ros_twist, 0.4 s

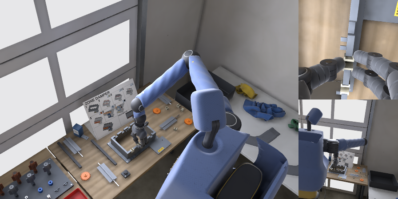R 573 -215 93, 0 0 -100, -100 5 0, 12, tips 0 -17 176, 15 18 178, -15 17 178. Base. Camera -164 689 1736, 42 -55 -72, -76 -64 5

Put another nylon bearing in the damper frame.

twist: {linear: {x: 0.000, y: -0.001, z: -0.021}, angular: {x: 0.00, y: 0.00, z: 0.00}}
gripper: {position: 0.000}
thumb: {thumb_x: 0.000, thumb_y: 0.000, thumb_z: 0.000}
index: {index_x: 0.000, index_y: 0.000, index_z: 0.000}
middle: {middle_x: 0.000, middle_y: 0.000, middle_z: 0.000}
cmd_vel: {linear: {x: 0.000, y: 0.000}, angular: {z: 0.000}}
